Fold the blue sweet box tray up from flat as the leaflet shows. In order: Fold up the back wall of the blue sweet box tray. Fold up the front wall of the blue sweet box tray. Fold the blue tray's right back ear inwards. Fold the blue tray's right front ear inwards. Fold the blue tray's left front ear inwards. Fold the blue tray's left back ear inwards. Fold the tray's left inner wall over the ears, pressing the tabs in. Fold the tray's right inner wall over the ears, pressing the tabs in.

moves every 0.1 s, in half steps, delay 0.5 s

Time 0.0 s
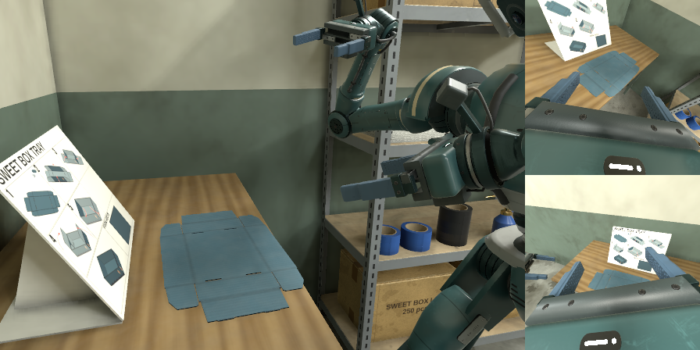C517 R524496461422523442437480575110e558546535 L534543380430536562564494576110e608575305

hold
B501498500
B503494500
B506487501
B509481501
B511475501
B513471501
B515468502
B517466502
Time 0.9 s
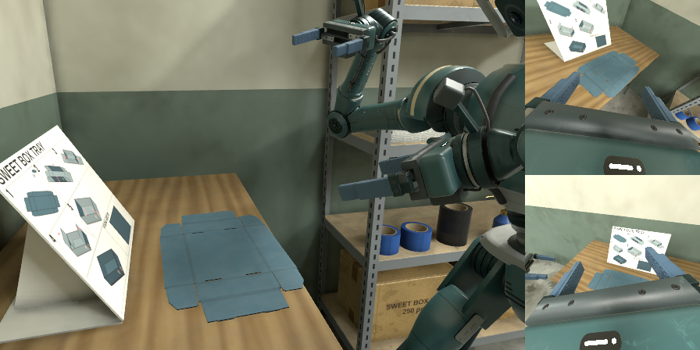C517 R523496462422523442437480575110e558546536 L533543381430536562564494576110e608575306

B517464502
B517464501
B516466501
B515468502
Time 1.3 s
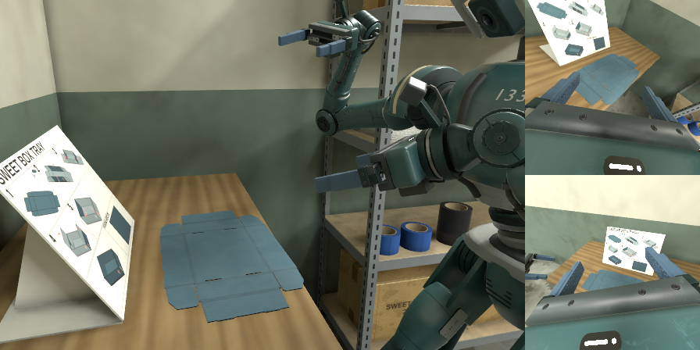C517 R515496471422523441437480575110e550545544 L526543390430536562564494576110e601575314

B513472502
B510477501
B508483500
B505489501
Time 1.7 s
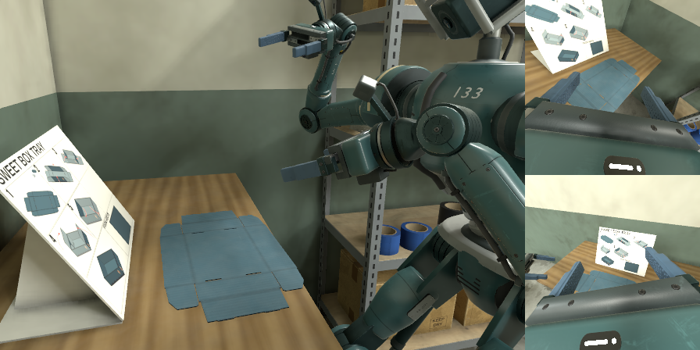C517 R505497481423523441437480575110e539546555 L516543401430536561564494577110e591575326

hold
hold
hold
hold
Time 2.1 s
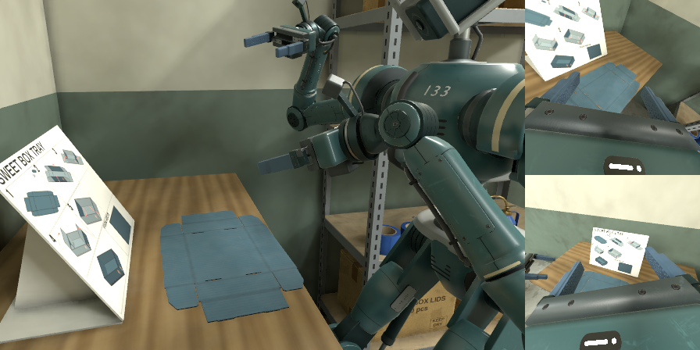C517 R495497492423523441436480575110e529546565 L506543411429536561563494577110e582575336

hold
hold
hold
R491514491514492496484 L487504499497494493480
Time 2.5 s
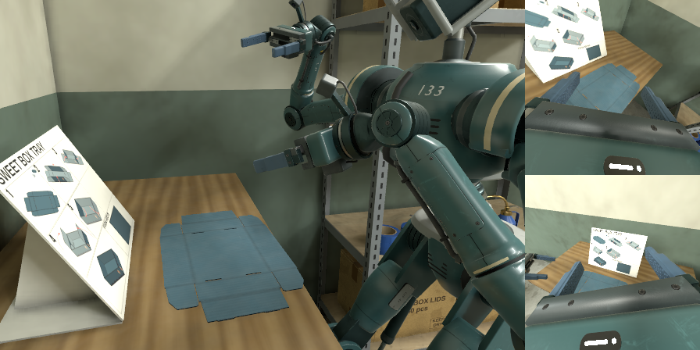C517 R494496493423523440436480574110e527546567 L505543412429536561563494577110e580575338

R481532482525484491468 L471508500493486485500
R468550473530480489500 L459512501493484484500
R460564465530480489462 L452516500494484483500
R455574459530480489500e489492494 L448520502494484481500
R452578456531480490464e471498480 L446522502492484482500
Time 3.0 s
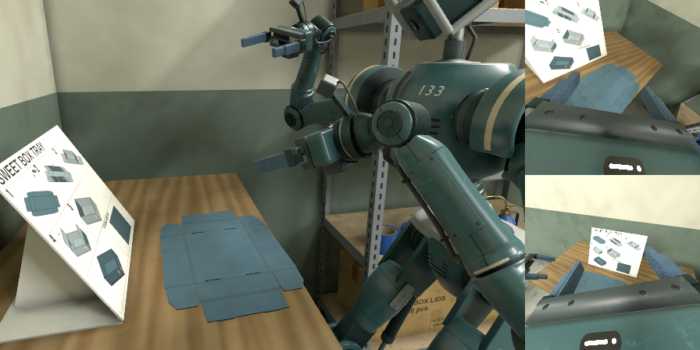C517 R494497493423524440436479574110e527546567 L505543412429536561563494577110e581575338

R452578456531480490500 L448526506493484484500
R451580454530480489466 L454532510493484484500
R453580453530480489500 L461540515492484482500
R453580455531480490468 L468546521494484483500
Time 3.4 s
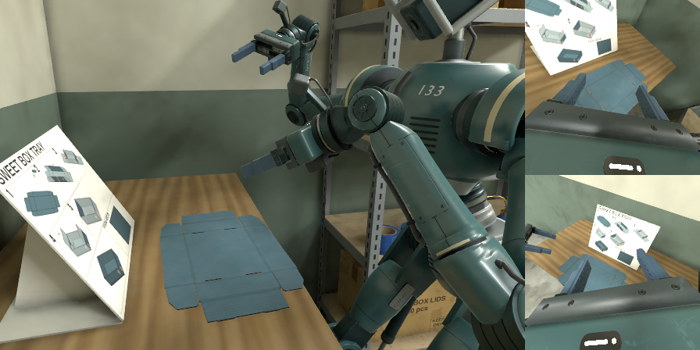C517 R488506487433541437426471560082e529542569 L497545412428546552554491584090e570572341

R453580455531480490500 L479548527494484483500
R452580456530480489472 L488550532493484484500
R452578456530480489500 L492552532493484484500
R452578456531480490500 L497552532493484484500
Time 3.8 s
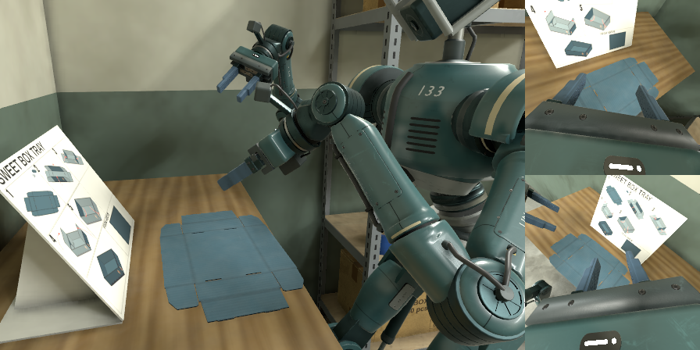C517 R476525477449561440414466539042e520543563 L485551414430559539541489591090e559569347

R451578454531480490500 L498552534492484482500
R452578456531482490500 L497550532494484481500
R452578456531482490500 L497552532494484483500e476490530
R452578456530480489500 L495554528493484484500e473474519
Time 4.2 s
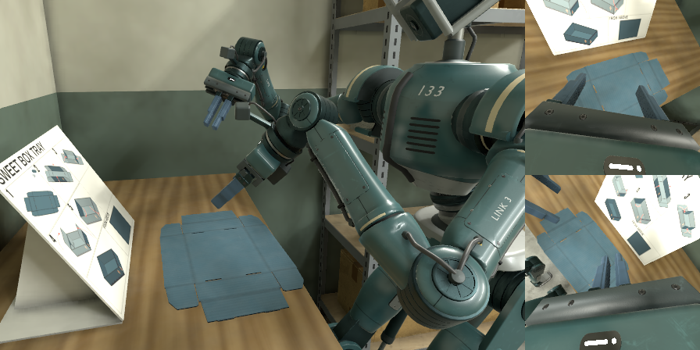C517 R468540468461576448408466520010e510547551 L481561418433568529530489595090e552569354

R452580458530480489500 L492554521493484484500e473472514
R455580463529480491500 L488556512494486483500e481486522
R463576473529480491500 L488552503494486483500e483488521
R470566483529482491500 L488542499492484482500e481480517
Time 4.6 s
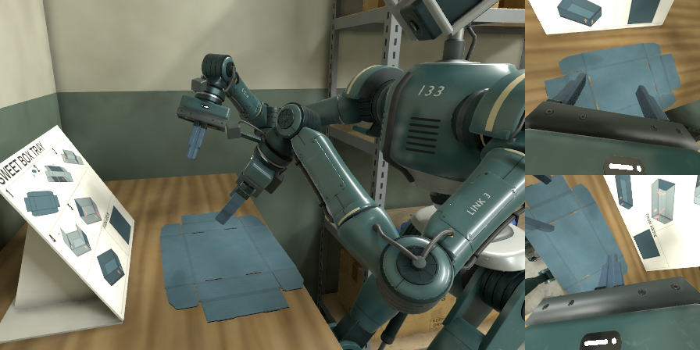C517 R456559458475590464404472496000e502548536 L480573426441579517516491598090e547570363

R481554491531482490500 L490532498492484482500e479478521
R487538495529482491500 L493522499494486483500e480478520
R493520499517488494500 L497512499498490490500e490486511
hold
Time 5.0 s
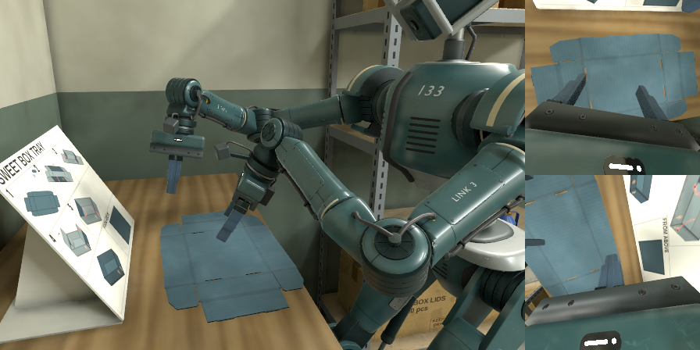C517 R447576449487597482404483477000e496547519 L478585430450586506503494600090e542566367

hold
R502500499500500500500
L500504500
L500526500
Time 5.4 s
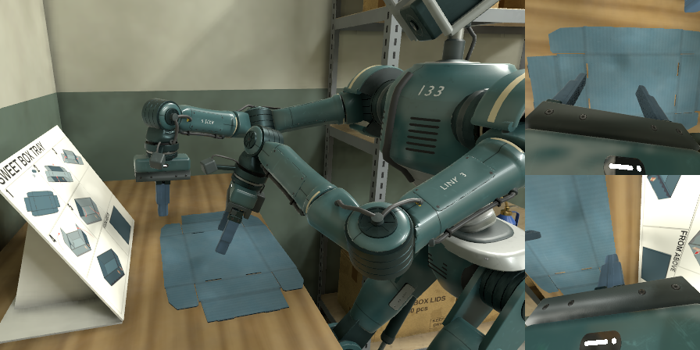C517 R443585448495600500407495463000e494544504 L476591430460592498493499600090e538562371

L500552500
L500562500
L500558500
L498546501
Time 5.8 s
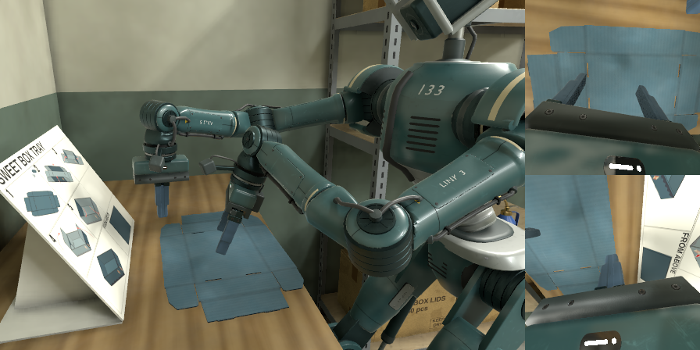C517 R443586448496600502408497461000e494544502 L476591430461592497491500600090e538561372

L502534499
L512526497
L526526495
R497502499 L537526494
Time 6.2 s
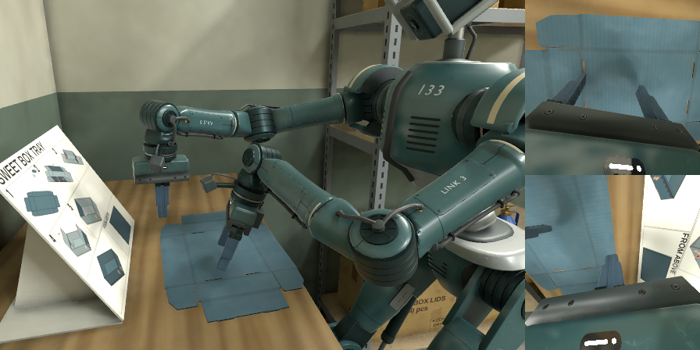C517 R443586448496600502408497461000e494544502 L476601430461592497491500600090e540565372

L539528493
L525528491
hold
hold
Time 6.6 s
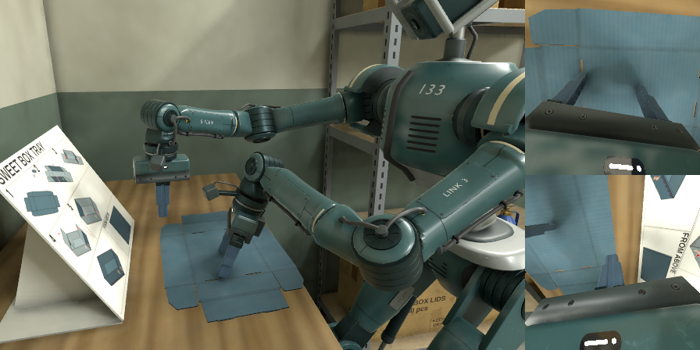C517 R443586448496600502408497461000e494543502 L476604430459591497491500600090e541567371

hold
R492524501
R485548505500502500500
R481564506
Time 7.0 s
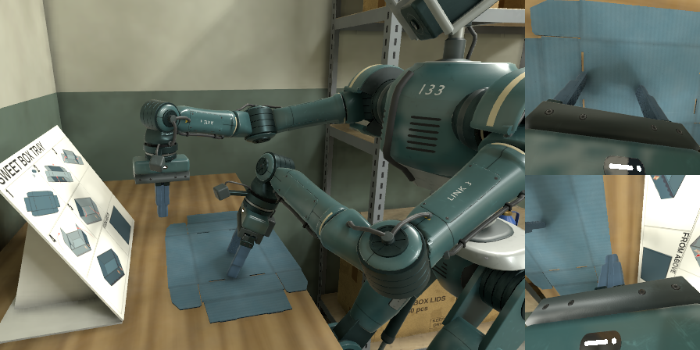C517 R443586448496600502408497461000e494544502 L481604430458591497492500600089e543568369

R480562505500502500500
R484562503
R488560503500502500500
R492548501
R496534502500502500500
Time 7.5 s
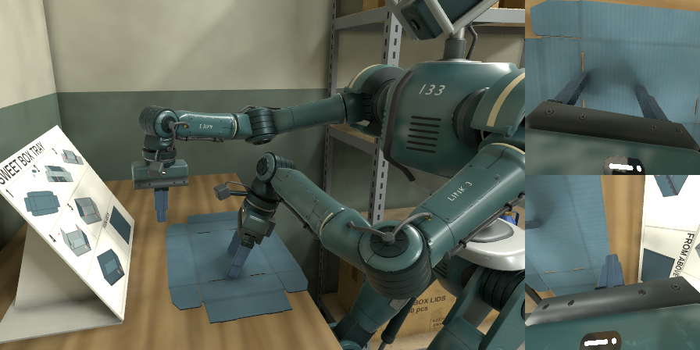C517 R442591448496600502408497462000e495545502 L481604430458591497492500600089e543568369

R499518498
hold
hold
R512510501
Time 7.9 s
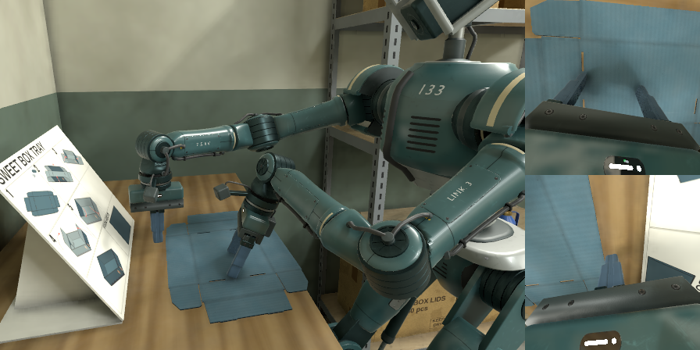C517 R439603449496600502407497463000e496549499 L481604430458591497492500600089e543568369

R524506505502502499500
R527506506
R520504504499500498500
R513502501486498493500
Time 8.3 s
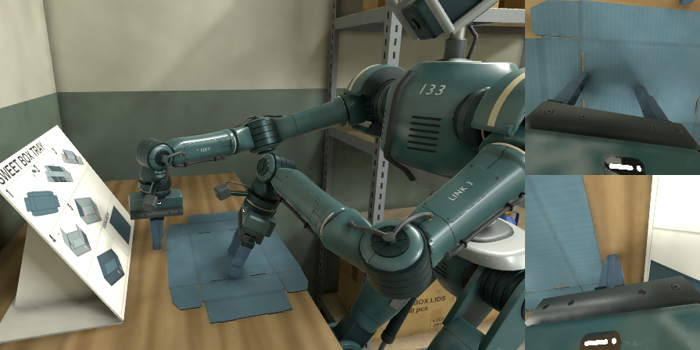C517 R438606450495600502407497464000e496550498 L481604429458591497492500600089e543568369

R509500500471498489500e508522536
R506496499463500486500
R506494499463502486500 L502526495
R506494499470506487500
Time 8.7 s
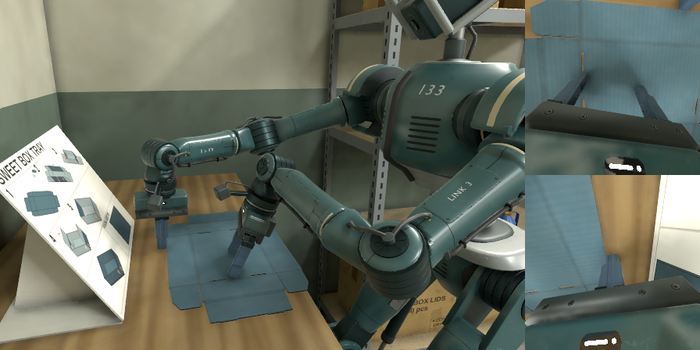C517 R441606450495600502407496464000e496552502 L481604429459591497492500600089e543568369

R506496499477510488500
R506496499482512489500
R506494499484510490500
R510484502489504494500
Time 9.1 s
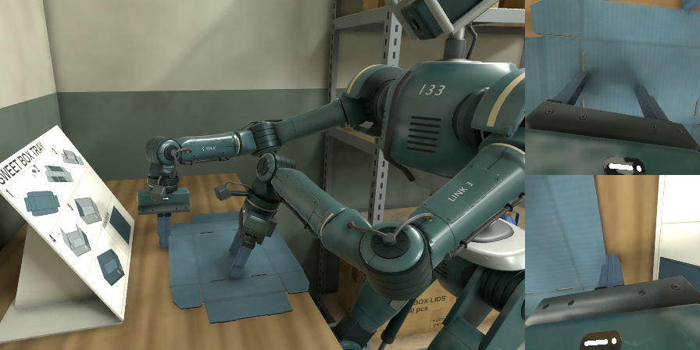C517 R442606451499599486406494465000e498555509 L482604429459591497492500600090e543568368

R515474504495498502500
R525468506498496505500
R533468509499498507500
R547474512497498508500
